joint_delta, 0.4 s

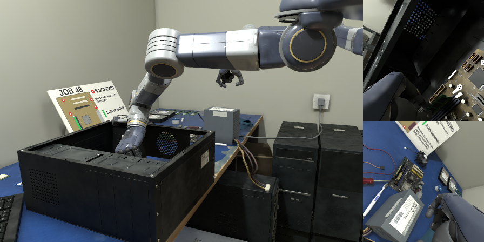R joints 26 99 -92 71 75 -69 19, 632 -136 253, -1 -31 -95, 90 41 -14, 26, tips 16 18 107, 17 75 107, 6 44 74, -10 40 66, -22 39 60. L joints 37 85 -124 50 88 -98 124, 468 433 57, -30 -10 -95, 44 -90 -4, 0, tips 15 -38 124, 17 -51 125, 6 -45 63, -10 -43 56, -22 -42 51. Torso joints 659. Base. Camera -265 775 411, 79 -56 -24, -58 -81 -2

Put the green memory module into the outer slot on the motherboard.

R500500500500500500500501t500500500i500500500m500500499r500500500l500500500 L499495499496498502500500t503488496i502513495m500500500r500500500l501501501 B500500500
